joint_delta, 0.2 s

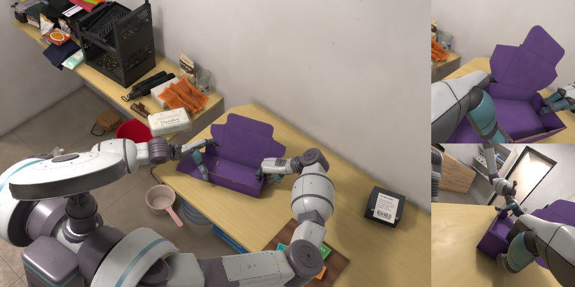R joints 72 38 -68 65 121 -77 -92, 731 -173 939, -1 27 -96, -26 93 26, 0, tips 23 44 151, 25 70 153, 9 57 75. L joints 39 40 -48 106 32 -32 90, 689 21 944, 15 -85 -51, -98 -21 6, 119, tips 20 37 137, 29 -149 140, 6 -149 141. Torso joints 550. Base. Camera -294 -599 2486, 53 34 -77, 57 -82 3

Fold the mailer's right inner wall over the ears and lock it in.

R497489495479497495492500t501505499i501495498m500499503 L501499500500500500500499t503498502i500499499m499501501 T498 B500500500
